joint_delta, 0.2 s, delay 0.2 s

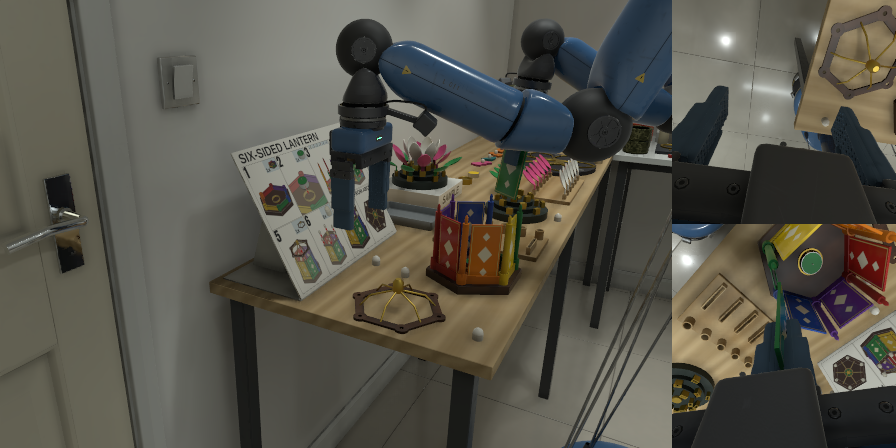R joints -36 0 121 0 -113 -114, 369 -7 240, 10 7 -99, 50 86 11, 6. L joints 27 18 97 0 -114 -27, 483 417 235, 0 0 -100, 0 -100 0, 94. Torso joints 832. Base. Camera 126 1092 489, 48 -81 -34, -86 -51 0

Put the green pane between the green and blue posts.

R495504439499526501498 L500501499500500500500 B500500500
